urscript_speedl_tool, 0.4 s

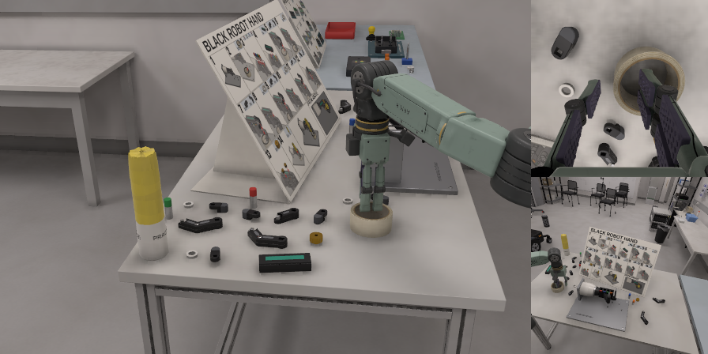R 197 556 1077, 0 100 0, 10 0 -100, 44. Base. Camera 609, -1 43 90, 100 2 0

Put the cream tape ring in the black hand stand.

speedl(in_tool([0.000, 0.000, 0.036, 0.00, 0.00, 0.00]), a=5)
rq_move(161)
set_base([0.000, 0.000, 0.000])
